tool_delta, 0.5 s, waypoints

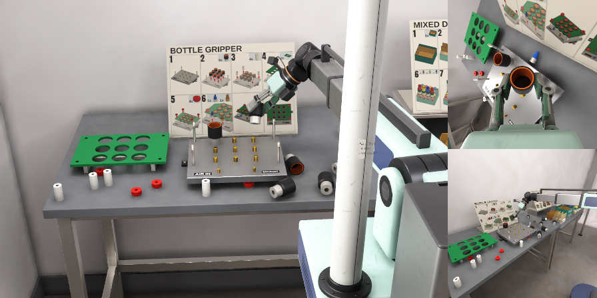R 79 780 1691, -67 73 14, 66 50 56, 43. Camera 923, -1 48 88, 100 3 0

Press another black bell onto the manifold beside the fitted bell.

R492462559487531435489
